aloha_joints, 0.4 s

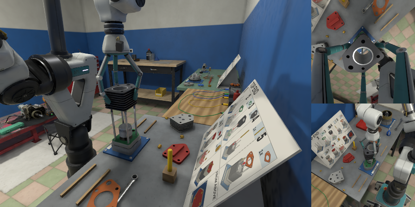R joints 147 29 -105 123 -47 78 70, 287 -11 214, 0 -1 -100, -97 -24 1, 91, tips 0 -51 199, 44 25 199, -47 29 199. Torso joints 260. Camera 611 -451 392, -37 86 -36, 92 39 -2
[2.563, 0.500, -1.841, 2.154, -0.824, 1.364, 1.222, 0.52, 0.000, -0.051, 0.199, 0.044, 0.025, 0.199, -0.047, 0.029, 0.199, 0.260]

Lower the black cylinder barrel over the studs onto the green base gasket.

[2.559, 0.502, -1.840, 2.135, -0.823, 1.380, 1.206, 0.44, 0.000, 0.002, 0.184, -0.021, -0.011, 0.173, 0.021, -0.014, 0.171, 0.260]
